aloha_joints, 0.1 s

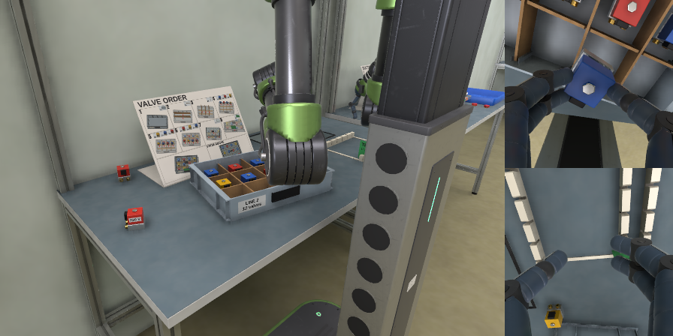R joints 65 -7 121 36 -94 124, 286 -513 152, 0 0 -100, -100 0 0, 44, tips 0 -31 146, 12 30 147, -12 30 147. L joints -39 -27 136 28 -82 136, 241 27 148, 0 1 -100, 8 -100 -1, 34, tips 0 26 145, 12 -23 147, -12 -26 146. Torso joints 722. Base. Camera -367 733 512, 66 -63 -41, -69 -73 1
[-0.678, -0.465, 2.381, 0.485, -1.427, 2.379, 0.27, 0.000, 0.026, 0.145, 0.012, -0.023, 0.147, -0.012, -0.026, 0.146, 1.135, -0.115, 2.117, 0.622, -1.645, 2.170, 0.35, 0.000, -0.031, 0.146, 0.012, 0.030, 0.147, -0.012, 0.030, 0.147, 0.722, 0.000, 0.000, 0.000]

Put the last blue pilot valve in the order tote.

[-0.820, -0.470, 2.345, 0.345, -1.261, 2.612, 0.15, 0.000, 0.011, 0.140, 0.012, -0.008, 0.142, -0.012, -0.015, 0.143, 1.136, -0.115, 2.117, 0.622, -1.645, 2.169, 0.34, 0.000, -0.030, 0.146, 0.012, 0.030, 0.147, -0.012, 0.029, 0.147, 0.722, 0.000, 0.000, 0.000]
